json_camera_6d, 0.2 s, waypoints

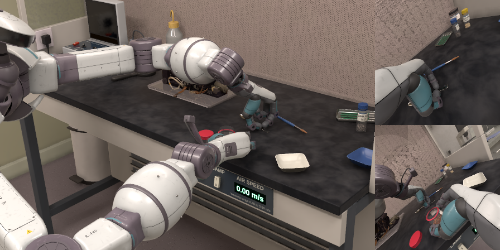R 114 43 1577, -6 -5 100, 99 -8 6, 44, tips 22 23 153, 30 87 154, 5 88 154. L 226 10 1723, 5 91 42, -82 27 -50, 0, tips 24 -45 133, 28 -67 135, 9 -54 90. Camera 744, -5 -91 -42
{"right": {"position": [0.114, 0.043, 1.577], "rotation": [-0.081, -0.995, -0.053, 0.995, -0.084, 0.057], "gripper": 0.044, "thumb": [0.022, 0.023, 0.153], "index": [0.030, 0.087, 0.154], "middle": [0.005, 0.088, 0.154]}, "left": {"position": [0.226, 0.010, 1.723], "rotation": [0.570, 0.321, -0.757, -0.820, 0.273, -0.502], "gripper": 0.000, "thumb": [0.024, -0.045, 0.133], "index": [0.028, -0.067, 0.135], "middle": [0.009, -0.054, 0.090]}}

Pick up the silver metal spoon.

{"right": {"position": [0.114, 0.044, 1.577], "rotation": [-0.079, -0.995, -0.053, 0.995, -0.083, 0.057], "gripper": 0.029, "thumb": [0.024, 0.054, 0.145], "index": [0.030, 0.070, 0.150], "middle": [0.006, 0.075, 0.151]}, "left": {"position": [0.226, 0.011, 1.724], "rotation": [0.568, 0.322, -0.757, -0.821, 0.273, -0.501], "gripper": 0.000, "thumb": [0.025, -0.050, 0.132], "index": [0.029, -0.064, 0.134], "middle": [0.009, -0.054, 0.087]}}
